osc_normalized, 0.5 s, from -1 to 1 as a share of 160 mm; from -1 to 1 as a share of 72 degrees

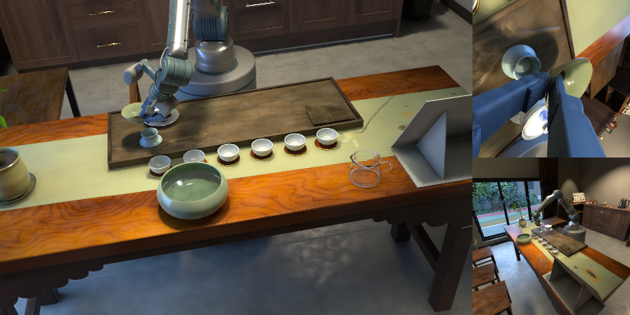R 340 -413 105, -56 -28 -78, -69 -36 63, 5. Base. Camera 1690 -800 977, -70 36 -61, 50 86 -6

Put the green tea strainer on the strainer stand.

[0.096, 0.079, -0.114, -0.002, -0.004, 0.035, 1.00, 0.000, 0.000, 0.000]
